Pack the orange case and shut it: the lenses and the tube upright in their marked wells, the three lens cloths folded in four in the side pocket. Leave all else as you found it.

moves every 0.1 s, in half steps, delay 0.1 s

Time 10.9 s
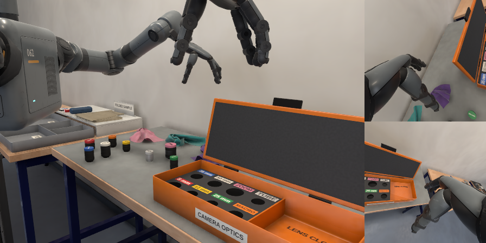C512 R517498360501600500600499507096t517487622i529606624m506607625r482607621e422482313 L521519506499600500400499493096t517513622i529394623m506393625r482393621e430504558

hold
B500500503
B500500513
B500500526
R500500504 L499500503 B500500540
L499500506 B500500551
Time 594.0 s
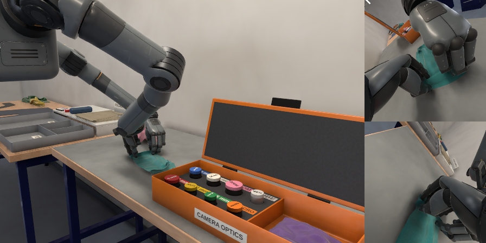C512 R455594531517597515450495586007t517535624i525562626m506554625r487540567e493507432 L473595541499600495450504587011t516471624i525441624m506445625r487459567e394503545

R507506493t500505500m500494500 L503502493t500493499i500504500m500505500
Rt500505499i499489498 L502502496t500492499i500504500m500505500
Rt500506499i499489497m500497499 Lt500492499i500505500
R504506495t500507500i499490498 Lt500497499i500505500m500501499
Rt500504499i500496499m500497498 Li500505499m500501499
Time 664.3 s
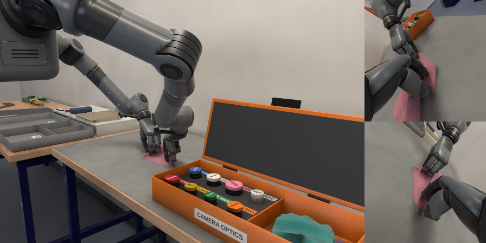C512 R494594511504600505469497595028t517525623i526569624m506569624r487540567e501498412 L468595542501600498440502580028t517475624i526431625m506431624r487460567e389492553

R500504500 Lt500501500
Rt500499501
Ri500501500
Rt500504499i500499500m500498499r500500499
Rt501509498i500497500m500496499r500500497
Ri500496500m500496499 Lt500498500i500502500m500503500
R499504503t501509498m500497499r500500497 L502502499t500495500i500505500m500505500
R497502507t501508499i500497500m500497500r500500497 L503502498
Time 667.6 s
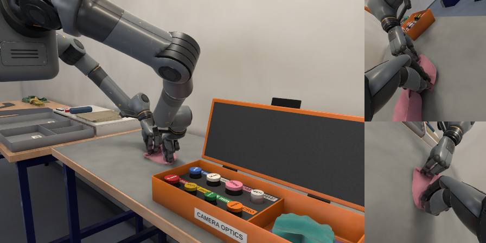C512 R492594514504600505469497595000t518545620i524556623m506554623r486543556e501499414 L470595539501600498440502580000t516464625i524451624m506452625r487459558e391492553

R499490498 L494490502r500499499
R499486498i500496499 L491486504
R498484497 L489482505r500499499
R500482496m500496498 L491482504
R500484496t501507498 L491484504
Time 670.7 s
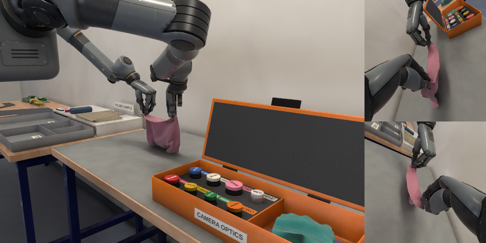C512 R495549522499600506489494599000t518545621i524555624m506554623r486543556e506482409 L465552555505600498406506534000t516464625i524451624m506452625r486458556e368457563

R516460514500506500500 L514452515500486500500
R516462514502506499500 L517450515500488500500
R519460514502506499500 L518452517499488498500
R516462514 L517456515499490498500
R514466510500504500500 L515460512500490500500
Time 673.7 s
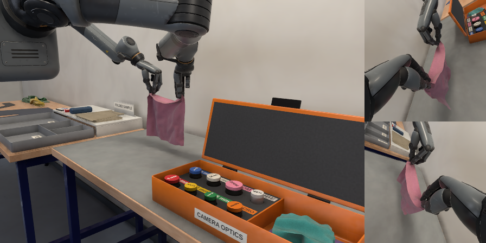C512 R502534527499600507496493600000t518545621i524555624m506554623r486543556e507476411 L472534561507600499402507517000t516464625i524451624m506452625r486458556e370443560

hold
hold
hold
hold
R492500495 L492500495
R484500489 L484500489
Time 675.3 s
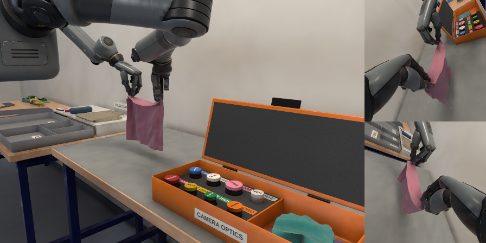C512 R479535512500600506494494600000t518545621i524555624m506554623r486543556e506477399 L449535546506600499402506517000t516464625i524451624m506452625r486458556e351436557

R453514464 L453514464499502503500
R455518463497496499500 L455520463499502503500
R456524462497496499500 L457522463499504503500
R460528464498496501500 L460528467499504503500
R471540473498496501500 L470540476
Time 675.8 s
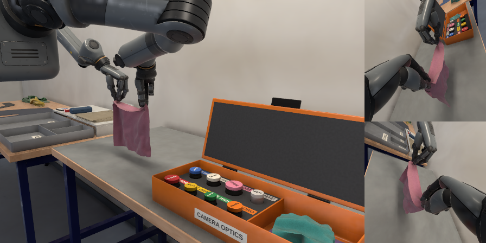C512 R467540502500600504491496599000t518545621i524555624m506554623r486543556e504481393 L437540536504600499402504520000t516464625i524451624m506452625r486458556e345437556

R484552486 L486550485
R501556502e494530506 L502556499
R514556515500502500500e496528512 L516556514
R524552523e495530515 L524554523500498500500
R528550525502502499500e496526517 L526550526501496497500
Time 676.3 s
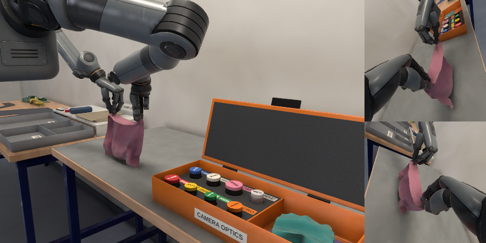C512 R466554501499600503490497599000t518545621i524555624m506554623r486543556e503489394 L436554535503600499402503520000t516464625i524451624m506452625r486458556e350448561

R528548525503504501500 L529546527
R528546525503504501500 L529544527501496497500
R532544527502504499500 L533542529
R535540532502506499500 L536540529499494498500
R536536534503506501500 L538536533499494498500
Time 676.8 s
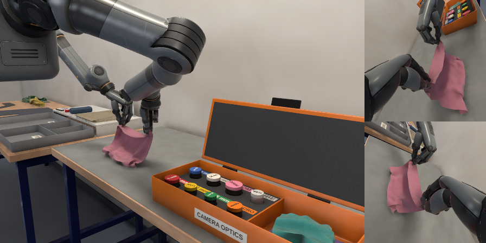C512 R474566509500600505493495600000t518545621i524555624m506554623r486543556e501496400 L444566542505600499402505517000t516464625i524451624m506452625r486458556e355462564

R539534535503506501500 L537534536501492497500
R540530536502506499500 L537532536501492497500
R540530536502508499500 L539530535501492497500
R539528535502508499500 L540528536502494499500
R542528535502506499500 L540528536502494499500
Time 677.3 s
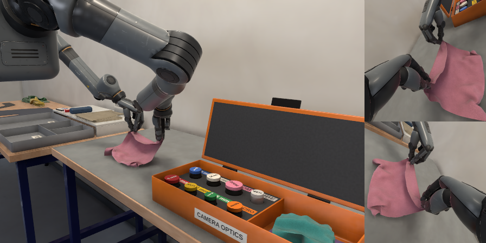C512 R484575518500600506500494600000t518545621i524555624m506553623r486543556e500501408 L454575552506600499401506511000t516464625i524451624m506452625r486458556e361474564

R543524537502506499500 L543526537499494498500e522548493
R543524537 L544522538499494498500e525550491
R543518541500502500500 L543518541e527544490
R545516540500502500500 L544516538502498499500e530540488
R545514540 L544516538
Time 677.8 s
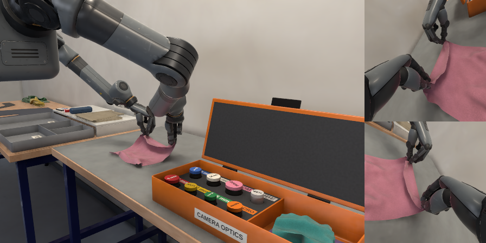C512 R495581527500600506503494600000t518545621i524555624m506553623r486543556e499502417 L465581561507600499400507507000t516464625i524451624m506452625r486458556e367484562

R544512538502502499500 L544514538
R539510535 L537512536500498500500
R532510527 L530508528
R524506523 L523506521
R517504515 L516506514
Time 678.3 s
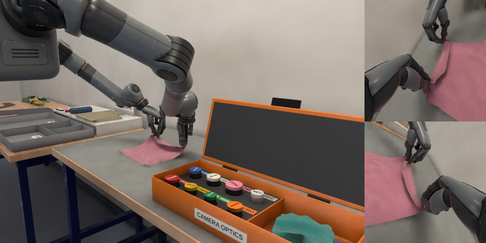C512 R506585538500600507504493600000t518545621i524555624m506553623r486543556e497500431 L476585571507600499400507506000t516464625i524451624m506452625r486458556e377494557

R509502506500502500500 L509502506
L504498502502498499500
hold
hold
hold
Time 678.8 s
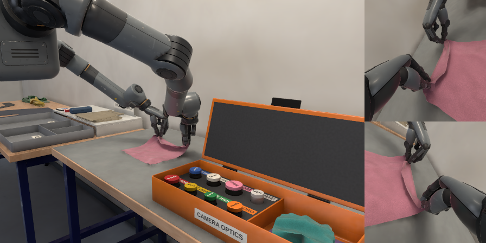C512 R508585539500600507505493600000t518545621i524555624m506553623r486543556e497500432 L478585573507600499400507505000t516464625i524451624m506452625r486458556e378494556

hold
hold
R496496498 L496496498500502500500
R492494495 L492494495500504500500
R487490491499498498500e507494488 L488488493501504502500
R484488486e509492485 L487486491501506502500
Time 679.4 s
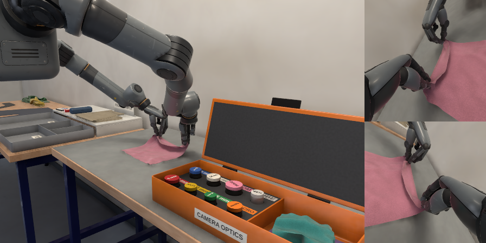C512 R507584539500600507505493600000t518545621i524555624m506553623r486543556e497500431 L477584572507600499400507507000t516464625i524451624m506452625r486458556e377494557

R480484484 L485482488499508503500
R476482482498500501500 L480480484499508503500
R475482480498498501500 L478482484500508500500
R473484480 L475486483500508500500
R473488480498498501500 L474494481499506503500
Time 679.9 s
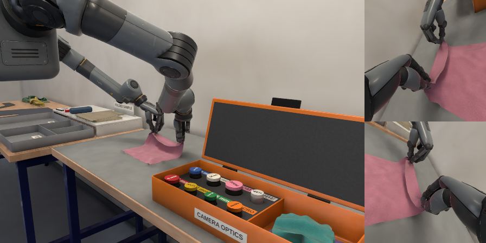C512 R500580533500600506504494600000t518545621i524555624m506553623r486543556e500498424 L471580568505600499401506514000t516464625i524451624m506452625r486458556e372488560

R473494480498496501500 L474498478499504503500
R472502478498496501500 L473504477498504501500
R472504478498496501500 L473504480500504500500
R472502478497494499500 L473502480501504502500
R472502478 L473502480501504502500
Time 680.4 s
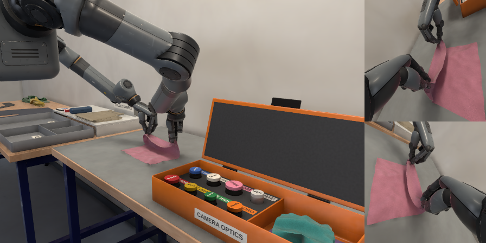C512 R493579528500600504500496600000t518545621i524555624m506553623r486543556e500499419 L464580562504600499402504518000t516464625i524451624m506452625r486458556e366485562

R470504476500496500500 L474504478498506501500
R472504478500496500500 L473506480
R472506478498494501500 L475506480500504500500
R473508480 L474508481500504500500
R474510478498496501500 L474510478500504500500
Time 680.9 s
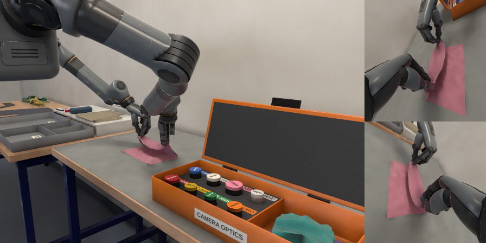C512 R485581522500600503496497600000t518545621i524555624m506553623r486543556e500501414 L457581557504600499402504522000t516464625i524451624m506452625r486458556e361484562

R474512478500496500500 L475510480500504500500
R473512480500494500500 L475512480500504500500
R472514478 L475514480500504500500
R476516482500496500500e497508488 L478516484500504500500
R480522484e495510492 L482522487
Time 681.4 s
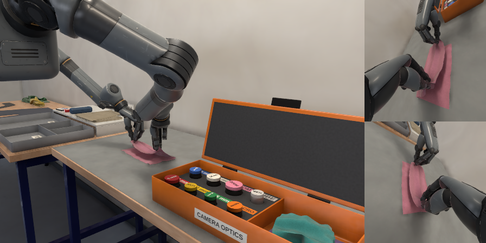C512 R478584516500600503492497600000t518545621i524555624m506554623r486543556e498504409 L450585552504600499403504525000t516464625i524451624m506452625r486458556e356485562

R487528491 L490530492
R495532496 L499530498
R503528501 L504526502
R508522505 L508522505
R507516507 L507516507
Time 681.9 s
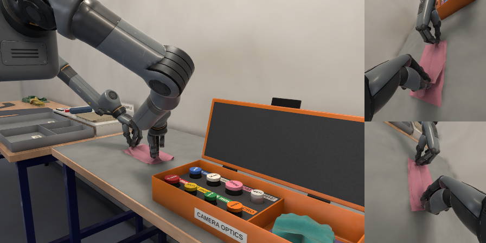C512 R478591515500600503491497600000t518545621i524555624m506553623r486543556e496508410 L450592551504600499403504526000t516464625i524451624m506452625r486458556e356492560

R506512506 L505510504
L502504503
L501500502
hold
hold
R499500498 L496500498
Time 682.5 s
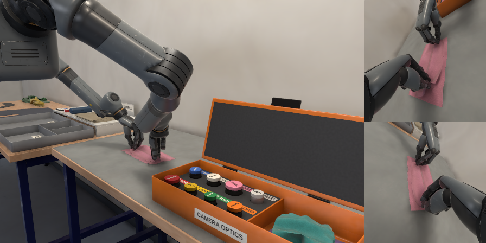C512 R478593516500600503491497600000t518545621i524555624m506554623r486543556e496508411 L451593552504600499403504526000t516464625i524451624m506452625r486458556e357493559

R495500496 L492502495
R491502494 L490502495
R493502493 L490500495
R497500495
L497500499
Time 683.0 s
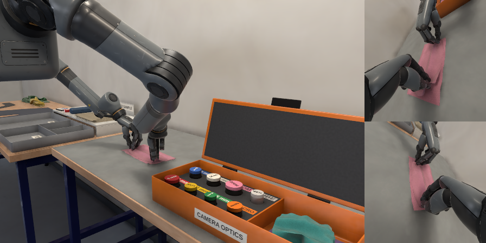C512 R477593515500600503491497600000t518545621i524555624m506554623r486543556e495509410 L449594551504600499403504526000t516464625i524451624m506452625r486458556e356493559

hold
hold
R499500498t501506497i500496498m500497498r500500501 L497500499t503478492i499507497m500506495r500500501
R500500496t500494501i500505500m500506500r500499504 L494500502t502493497i500495501m500494499r500501504
R500500493t499480503i501513501m500516501r500497507 L494500502t501510498i502482501m500483500r500501505
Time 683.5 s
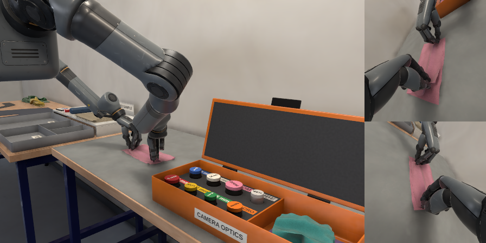C512 R477593515500600503491497600000t518545621i524555624m506554623r486543556e495509410 L449594551504600499403504526000t516463625i524451624m506452625r486457556e355493559

R500500493t499476503i502517501m500519501r500499506 L493500500t501517499i502478501m500480500r500503507
R501500494t499481502m500514501r500500506 L493500500t500519499i502480499m500481500r500502507
R500500496r500500504 L494500502t500511500m500489500r500501505
R498500494 L495500503t500503500
R500500493 L494500502i500499500
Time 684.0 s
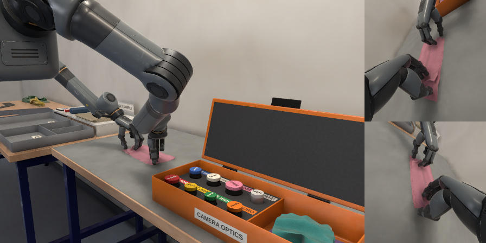C512 R477593513500600503491497600035t517521624i526573625m506573624r487541566e495509408 L447594551504600499403504526036t517480624i526427625m506428624r487460566e353493559

R500500493 L494500502
R501500494 L494500502
R501500494 L494500502
R501498494 L494500502
hold
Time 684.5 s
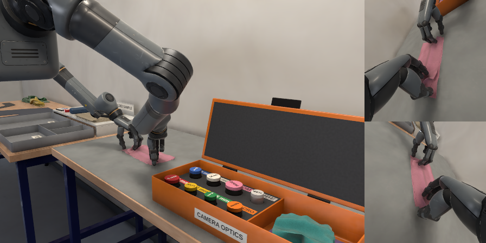C512 R477593512500600503491497600036t517521624i526573625m506573624r487540566e496508406 L445594552504600499403504526036t517480624i526427625m506427625r487460566e352493559

R499500498
hold
hold
R500496500 L500496500
R500492500 L500490500
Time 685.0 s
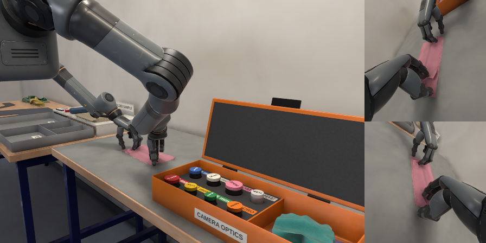C512 R477593511500600503491497600036t517521624i526573625m506573624r487540566e496508406 L445594552504600499403504526036t517480624i526427625m506427625r487460566e352493559

R500486500 L500486500
R500482500 L499482498
R500478500 L499478498
R500476500 L500476500
R502476499 L500476500
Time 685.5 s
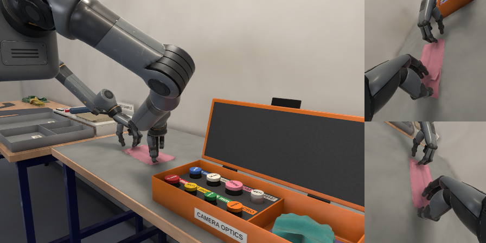C512 R477589511500600503491497600036t517521624i526573625m506573624r487540566e497506405 L445589552504600499403504526036t517480624i526427625m506427625r487460566e351488561

R500480500 L500480500
R500486500 L499486498
R500490500 L500490500
R500494500 L501494502
L500498500
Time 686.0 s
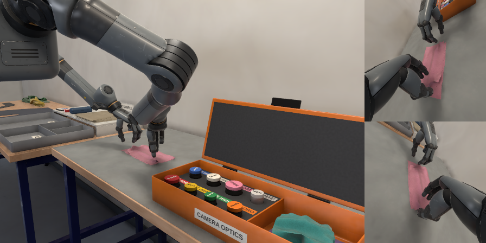C512 R477585511500600503491497600036t517521624i526573625m506573624r487540566e498504405 L445585552504600499403504526036t517480624i526427625m506427625r487460566e351485561

hold
hold
L502500499499500498500
L506502498498502494500
L509504499498502489500
L510506501496500486500
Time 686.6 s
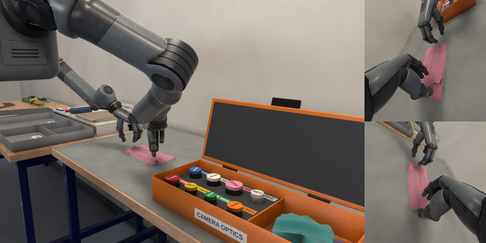C512 R477584511500600503491497600036t517521624i526573625m506573624r487540566e498504405 L446585552508600498404508526036t517480624i526427625m506427625r487460566e349489560

L513506501495498482500
L514508500496500479500
L513508499495500482500
L512506500496500483500
L510504501497500488500
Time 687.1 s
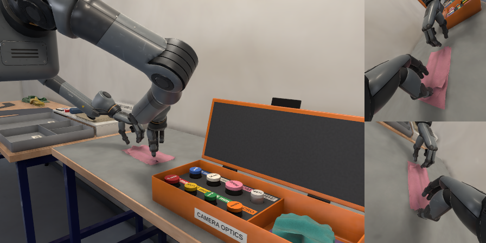C512 R477584511500600503491497600036t517521624i526573625m506573624r487540566e498504405 L450587552524597493407525526036t517480624i526427625m506427625r487460567e342503553

L506504501499498491500
L504502500498498494500
hold
hold
hold
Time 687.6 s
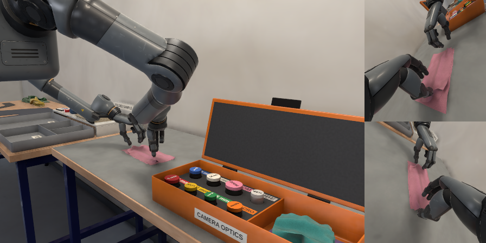C512 R477584511500600503491497600036t517521624i526573625m506573624r487540566e498504405 L451588552528596492408530524036t517480624i526427625m506427625r487460567e341507550

L499502498
L499506498
L500512500
L500516500
L500516500
L500516500
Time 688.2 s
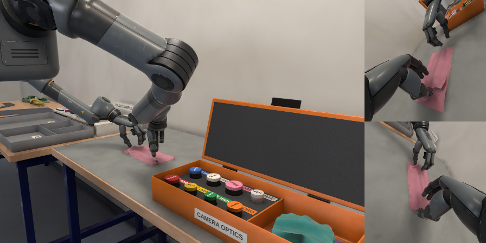C512 R477584511500600503491497600036t517521624i526573625m506573624r487540566e498504405 L451591551528596492408529524036t517480624i526427625m506427625r487460567e342509549

L500512500
L500508500
hold
L500502500
hold
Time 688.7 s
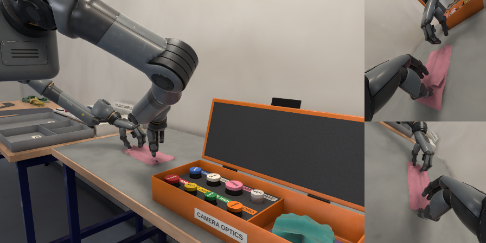C512 R477584511500600503491497600036t517521624i526573625m506573624r487540566e498504405 L451593551528596492408530524036t517480624i526427625m506427625r487460567e342511548

hold
L500500500
L500502500
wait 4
L500502500
hold
hold
hold
L497502499
L494502499
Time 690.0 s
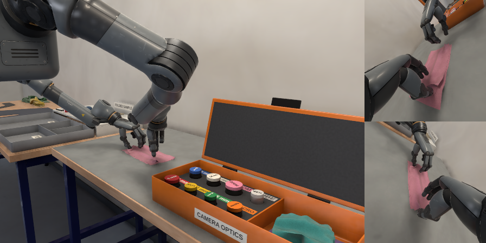C512 R477584511500600503491497600036t517521624i526573625m506573624r487540566e498504405 L451593552528596492408529524036t517479624i526427625m506427625r487460567e342511548

L491500501
L488500500
L484500501t500502500
L482500502t500501500
L481500503
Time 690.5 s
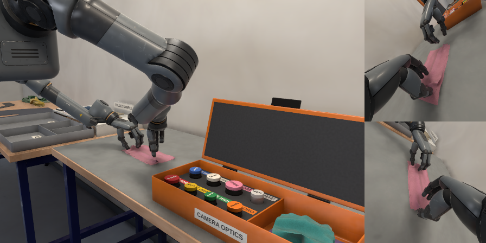C512 R477584511500600503491497600036t517521624i526573625m506573624r487540566e498504405 L448593552528596492408529524036t517479624i526427625m506427625r487460567e339511548

L482500502t500501500
L485502503
L488502503
L489500502t500502500
L493500500
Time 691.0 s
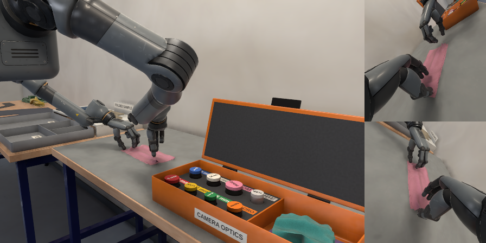C512 R477584511500600503491497600036t517521624i526573625m506573624r487540566e498504405 L444593552528596492408529524035t517479624i526427625m506427625r487460567e336510547

hold
Lt500502500
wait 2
R506492506500494500500t500498500i500502500m500502500 L498490501t500504500i500498500m500498500
R510482512500490500500 L497478499
R517472522497486499500 L500466500501502502500t500502500
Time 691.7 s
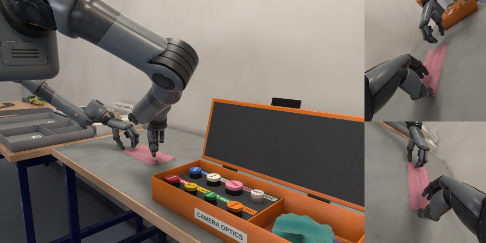C512 R478583512500600503489497599038t517520624i526574625m506574624r487540566e500501407 L443592552528596492408529524039t517482623i526426625m506426625r487460567e335508548

R521466532497480499500 L500462500503506501500
R521464548498474501500 L498462501506512501500t500499500
R518466565498470501500 L496468498508518505500
R519466574498470501500 L496472500509522506500
R515466576498470501500e490458587 L496474500509524506500
